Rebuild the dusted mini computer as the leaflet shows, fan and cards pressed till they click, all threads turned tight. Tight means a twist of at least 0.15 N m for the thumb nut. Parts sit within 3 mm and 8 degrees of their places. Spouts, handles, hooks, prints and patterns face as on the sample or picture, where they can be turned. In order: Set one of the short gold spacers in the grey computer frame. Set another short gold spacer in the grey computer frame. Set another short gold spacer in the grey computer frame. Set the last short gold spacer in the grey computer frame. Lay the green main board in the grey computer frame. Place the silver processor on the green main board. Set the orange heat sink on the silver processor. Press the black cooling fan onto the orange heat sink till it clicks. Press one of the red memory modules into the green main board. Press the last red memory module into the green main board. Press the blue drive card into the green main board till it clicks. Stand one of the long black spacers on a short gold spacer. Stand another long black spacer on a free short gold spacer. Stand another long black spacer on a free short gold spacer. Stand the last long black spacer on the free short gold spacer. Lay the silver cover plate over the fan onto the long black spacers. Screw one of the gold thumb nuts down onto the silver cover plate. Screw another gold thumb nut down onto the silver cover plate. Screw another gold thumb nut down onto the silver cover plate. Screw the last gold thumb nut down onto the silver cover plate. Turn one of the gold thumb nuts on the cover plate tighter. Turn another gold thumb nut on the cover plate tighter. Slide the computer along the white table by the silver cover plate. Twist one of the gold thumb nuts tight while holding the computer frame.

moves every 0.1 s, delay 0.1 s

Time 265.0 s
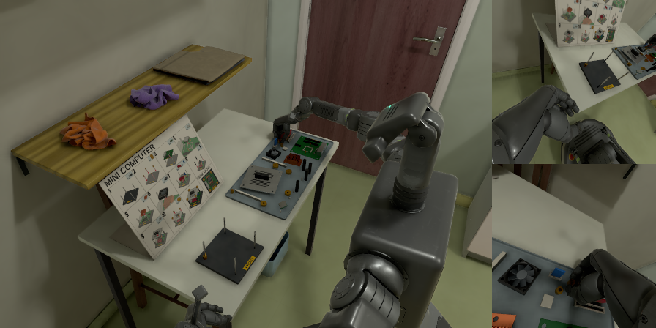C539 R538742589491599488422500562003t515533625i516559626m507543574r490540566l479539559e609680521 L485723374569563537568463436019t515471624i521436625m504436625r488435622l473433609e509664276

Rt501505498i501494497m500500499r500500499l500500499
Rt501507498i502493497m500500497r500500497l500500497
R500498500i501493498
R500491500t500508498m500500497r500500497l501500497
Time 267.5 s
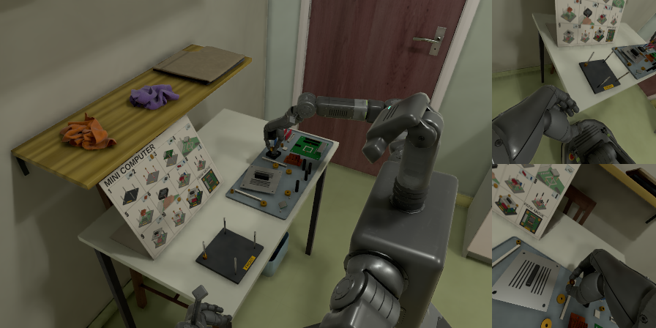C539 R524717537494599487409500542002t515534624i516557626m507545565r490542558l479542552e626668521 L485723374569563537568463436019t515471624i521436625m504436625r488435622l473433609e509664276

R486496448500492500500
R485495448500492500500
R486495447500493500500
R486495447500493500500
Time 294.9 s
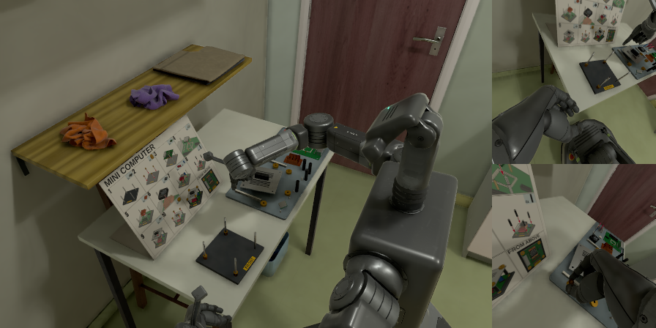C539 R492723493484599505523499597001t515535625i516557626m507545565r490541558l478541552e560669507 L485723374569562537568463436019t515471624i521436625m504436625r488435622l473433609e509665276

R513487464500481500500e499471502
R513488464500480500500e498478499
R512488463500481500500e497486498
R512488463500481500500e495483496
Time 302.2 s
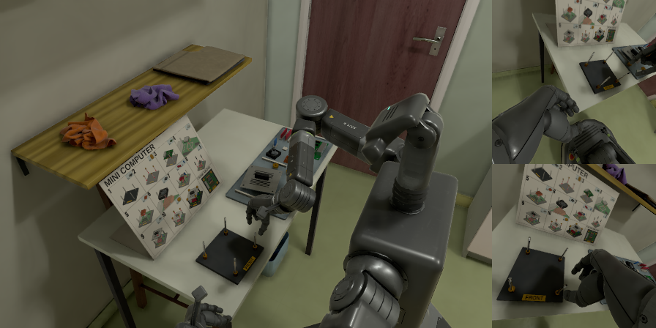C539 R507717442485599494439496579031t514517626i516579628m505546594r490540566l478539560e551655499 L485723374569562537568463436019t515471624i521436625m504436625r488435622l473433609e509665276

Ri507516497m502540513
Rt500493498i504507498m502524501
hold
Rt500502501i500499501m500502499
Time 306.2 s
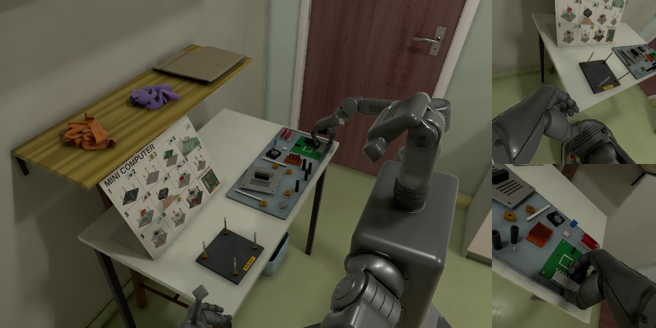C539 R582735572506600497413507548031t515524624i524570625m506570625r490540566l479539560e652663511 L485723374569563537568463436019t515471624i521436625m504436625r488435622l473433609e509664276

hold
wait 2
R497499499
hold
hold
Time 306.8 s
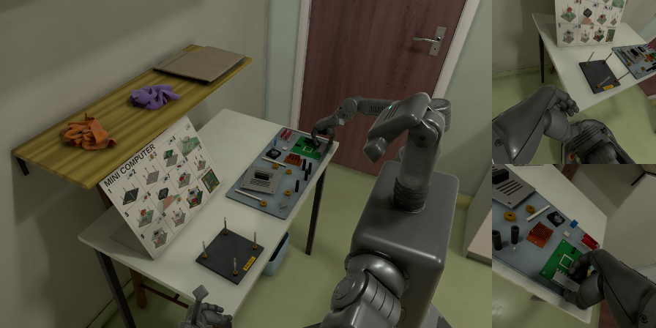C539 R581735572506600497413506548031t515524624i524570625m506570625r490540566l479539560e652663511 L485723374569563537568463436019t515471624i521436625m504436625r488435622l473433609e509665276

hold
R499505500500499499500
R500511500
R500513500500500499500
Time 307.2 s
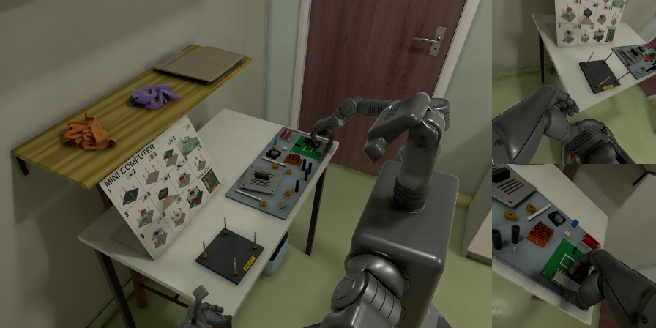C539 R581737572506600497412507547031t515524624i524570625m506570625r490540566l479539560e652663511 L485723374569563537568463436019t515471624i521436625m504436625r488435622l473433609e509665276

R499511499
R499506499
hold
hold
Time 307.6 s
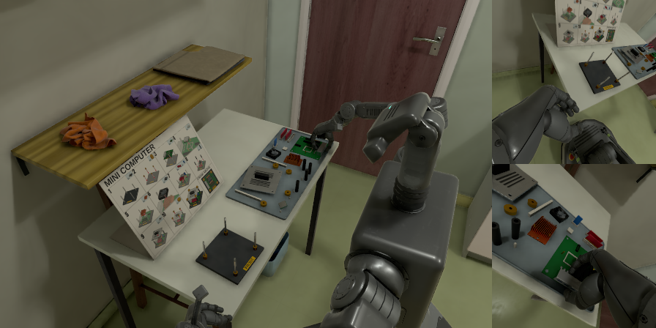C539 R581740572507600497412507548030t515524624i524569625m506569625r490540566l479539560e650663512 L485723374569563537568463436019t515471624i521436625m504436625r488435622l473433609e509665276

Rt500502500i500498500m500497500
Rt500504500i500496500m500495500
Rm500495500
Rt500504500i500496500m500495500
Rt500503500i500496500m500495500
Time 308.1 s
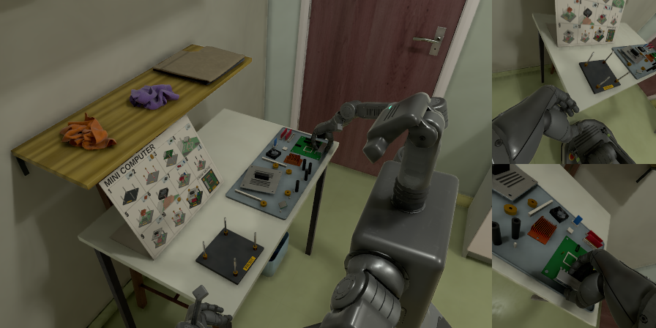C539 R581741572507600497412507548023t515527624i524566625m506564625r490540566l479539560e650663512 L485723374569563537568463436019t515471624i521436625m504436625r488435622l473433609e509665276

Rt500501500i500496500m500495500
Rt500498500i500496500m500499500
R499500500i500496500
Ri500496500
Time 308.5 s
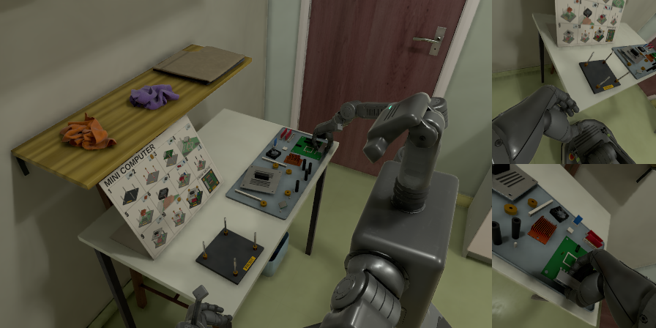C539 R581741572507600497412508548019t515527624i524562625m506561626r490540566l479539560e650663512 L485723374569563537568463436019t515471624i521436625m504436625r488435622l473433609e509665276

hold
Rt501514497i499496498m500493497r500500499l500500499
Rt503527491i498490496m499487494r500500497l501500497
R499498500t504536485i497485493m499484492
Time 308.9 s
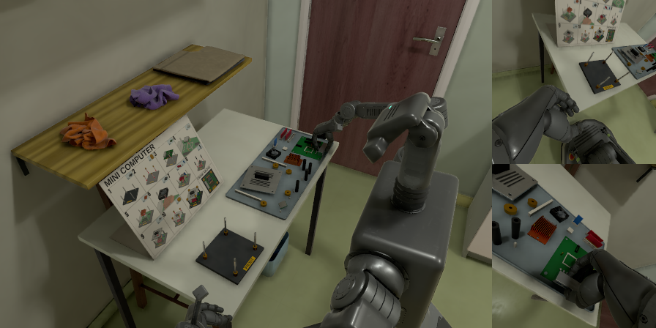C539 R581741572507600497412508548018t515527624i524559625m506560625r490540566l478539560e650663512 L485723374569563537568463436019t515471624i521436625m504436625r488435622l473433609e509665276

R499492500t504533486r500500497l501501497
R499485500t504533486i497483493m499484492r500500497l501500497
R499482500r500500497l500500498
R499483499r500500497l500500498e504503497
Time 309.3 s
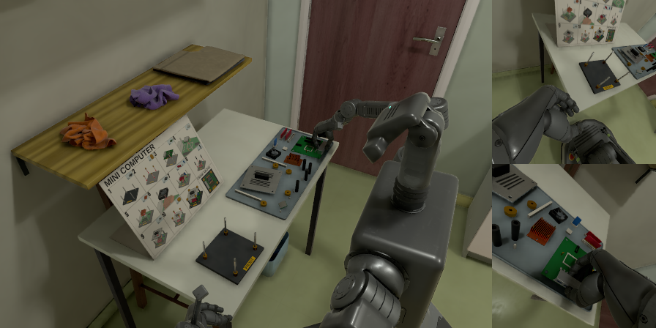C539 R581738572507600497412508548014t515530624i523559625m506559625r490540562l479540556e651663512 L485723374569563537568463436019t515471624i521436625m504436625r488435622l473433609e509665276

R500490499e502503498
Rr500501497l500501498e501503499
R499498500
R499499500
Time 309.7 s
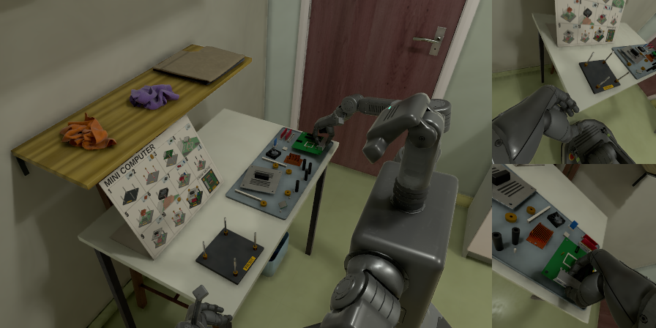C539 R581734572507600497412508548014t515530624i523560625m506559625r490540559l479540553e652664511 L485723374569563537568463436019t515471624i521436625m504436625r488435622l473433609e509665276

R499497499m499483492r499501498l500501498
R497491496500501500500
R493484491500503500500
R486480481500506500500t503532487r500502499
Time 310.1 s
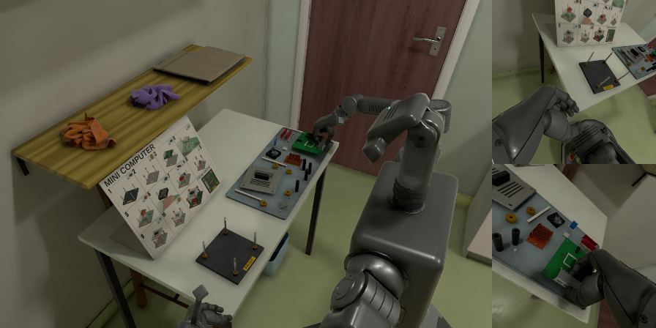C539 R581733572507600496413508548014t515530624i523560625m505559625r490541556l478541551e653664511 L485723374569563537568463436019t515471624i521436625m504436625r488435622l473433609e509665276

R479480470500509500500
R473482461501512500500
R469484456501514500500
R468487455500515501500
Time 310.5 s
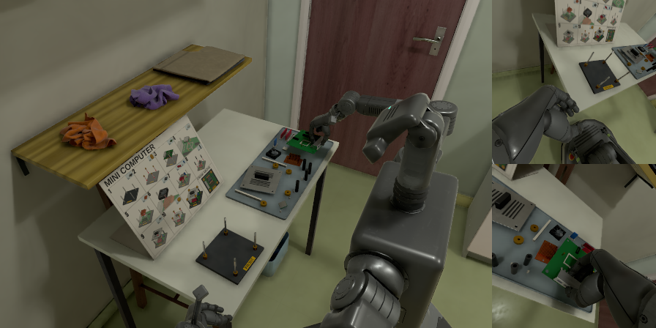C539 R573725560507600496419507559014t515530624i523560625m504559625r490543556l478541551e656664509 L485723374569563537568463436019t515471624i521436625m504436625r488435622l473433609e509665276

R467489454500515501500
R468491454500515500500
R467491453500515500500
R468493455500515500500
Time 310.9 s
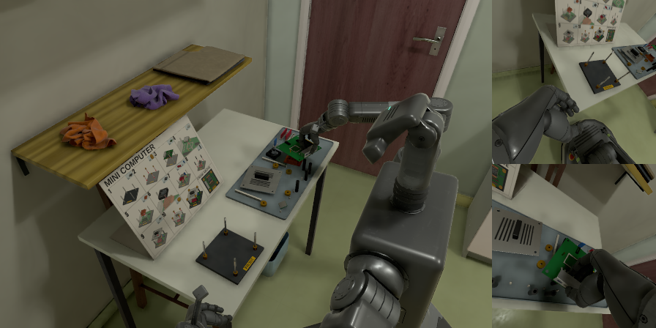C539 R559720540505600496434506575014t515530624i523560625m504559625r490543556l478541551e651662512 L485723374569563537568463436019t515471624i521436625m504436625r488435622l473433609e509665276

R467493454500515501500t502532487e454489521
R467493453500516501500e445485520
R467493453500516500500e438483518
R468495454500515500500e431486512
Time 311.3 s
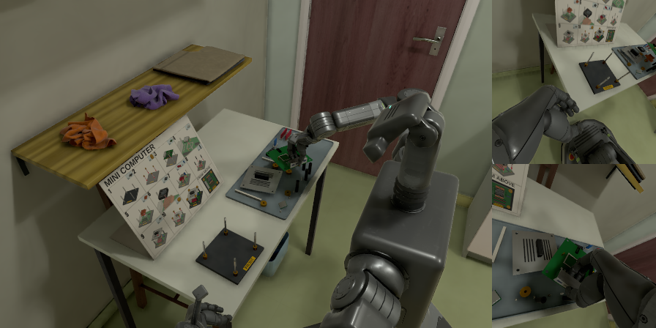C539 R544717518503600496455505589014t515530624i523559625m504559625r490543556l478541551e625656522 L485723374569563537568463436019t515471624i521436625m504436625r488435622l473433609e509665276

R467494454500515500500e427486506
R468494453500515500500e423487498
R468494454500515500500e423491490
R468494453500515500500e425491483
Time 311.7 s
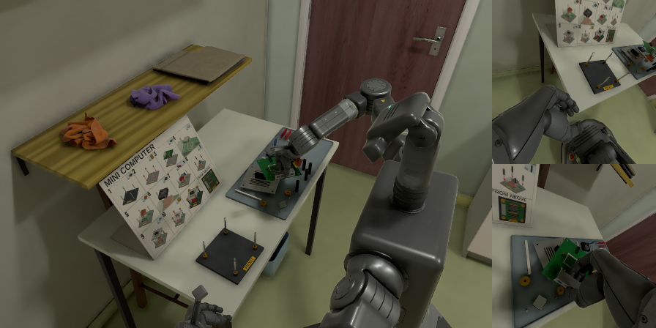C539 R531715500502600496473505596014t514530624i523559625m504559625r490543556l478541551e601652523 L485723374569563537568463436019t515471624i521436625m504436625r488435622l473433609e509664276

R469493453500515500500e429482474
R469493453500515501500e433470465
R469494454500515501500e438470458
R470494455500514500500e446474454 Le500500500
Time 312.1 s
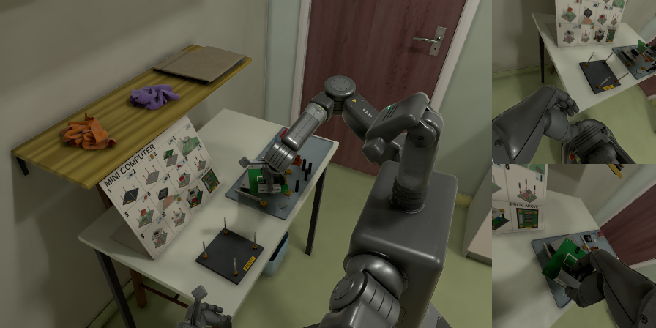C539 R516713478501600496498504600014t514530624i523559625m504559625r490543556l478541551e564641508 L485723374569562537568463436019t515471624i521436625m504436625r488435622l473433609e509665276

R470494455500514500500e451479450
R471495456500514501500t501532487m501483491e458482448
R470495456500514501500e463492450
R471495458501514501500e467505454
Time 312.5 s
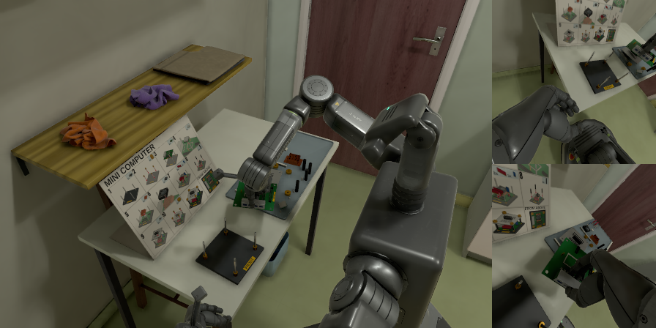C539 R504711460500600497517503599014t514530624i523559625m505559625r490543556l478541551e548634491 L485723374569562537567463436019t515471624i521436625m504436625r488435622l473433609e509665276

R471497457500514500500e468517456
R472498458500513501500t505532487i498485494e471530459
R473501459500512501500e475537460
R475503462500512501500e479530455
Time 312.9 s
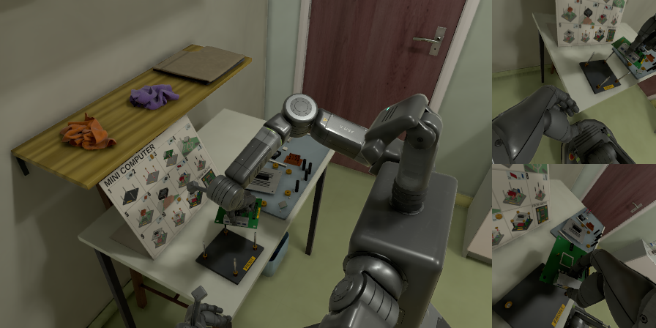C539 R491710442499600497537503593014t511530624i523557625m509560625r490543556l478541551e535641472 L485723374569562537568463436019t515471624i521436625m504436625r488435622l473433609e509665276

R479505467501511501500
R486510477501508501500t507532487i497486494m496482490
R492513488500504501500
R497512497e497515492
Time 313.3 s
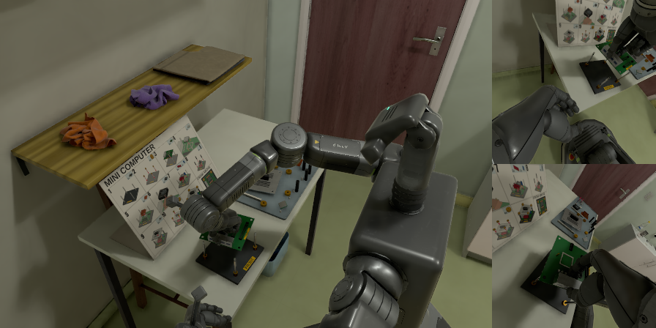C539 R481713427499600499551502586014t512530624i524557625m507560626r490543556l478541551e528651454 L485723374569562537568463436019t515471624i521436625m504436625r488435622l473433609e509665276

R500508501e498513498
hold
R502500500
hold
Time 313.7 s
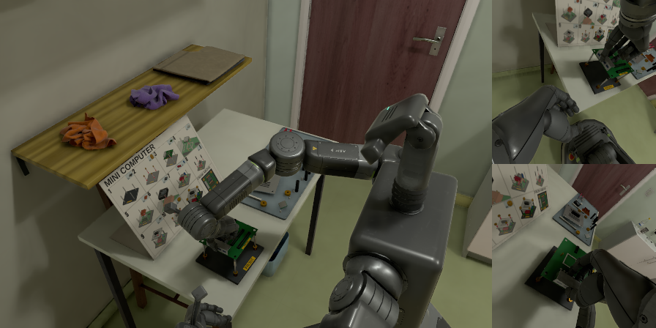C539 R480717427498600498552502586014t514529624i524558625m502559625r490543556l478541551e528656453 L485723374569562537568463436019t515471624i521436625m504436625r488435622l473433609e509665276

Rt505533486i496484493
hold
hold
R502498501
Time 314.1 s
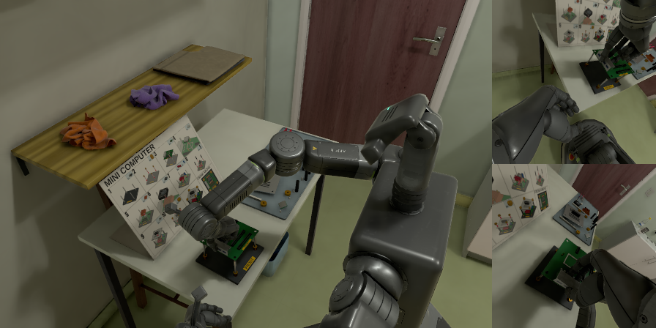C539 R480717426498600498552503586014t515529624i523559625m502558624r490543556l478541551e528656453 L485723374569562537568463436019t515471624i521436625m504436625r488435622l473433609e509665276

R503498502
Rt503533486
hold
hold
